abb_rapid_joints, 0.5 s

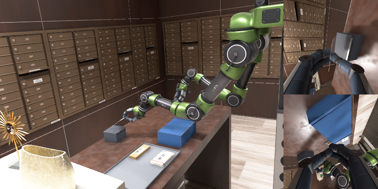R joints 5 12 111 23 -87 -138, 571 -124 210, 1 71 -71, -90 31 30, 0, tips 0 -4 143, 12 4 146, -12 5 145. L joints -7 30 72 -6 -75 12, 824 164 172, 92 7 -38, -38 -3 -92, 0, tips 0 6 144, 12 -7 146, -12 -7 146. Torso joints 708. Base. Camera -121 1315 723, 55 -79 -26, -83 -54 -10
T_ROB_R: MoveAbsJ [5.3,12.4,111.4,23.3,-86.9,-138.5], vmax, fine, tool0;
T_ROB_R: g_MoveTo 0.0;
T_ROB_R: Set_thumb [0.0,-3.5,143.1];
T_ROB_R: Set_index [11.5,4.4,145.9];
T_ROB_R: Set_middle [-11.5,5.2,145.3];
T_ROB_L: MoveAbsJ [-7.2,30.5,72.2,-5.6,-75.5,11.9], vmax, fine, tool0;
T_ROB_L: g_MoveTo 0.0;
T_ROB_L: Set_thumb [0.0,5.9,143.8];
T_ROB_L: Set_index [11.5,-6.8,146.1];
T_ROB_L: Set_middle [-11.5,-6.7,145.8];
Set_torso [708.4];
Set_base [0.0,0.0,0.0];

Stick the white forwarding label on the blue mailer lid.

T_ROB_R: MoveAbsJ [5.2,12.4,111.3,23.3,-86.9,-138.5], vmax, fine, tool0;
T_ROB_R: Set_thumb [0.0,-4.3,143.7];
T_ROB_R: Set_index [11.5,4.6,146.0];
T_ROB_R: Set_middle [-11.5,5.5,145.8];
T_ROB_L: MoveAbsJ [-16.2,13.3,98.3,-8.7,-84.8,17.6], vmax, fine, tool0;
T_ROB_L: Set_thumb [0.0,-2.4,139.3];
T_ROB_L: Set_index [11.5,1.6,142.5];
T_ROB_L: Set_middle [-11.5,1.7,142.2];
Set_base [0.1,-0.1,0.0];
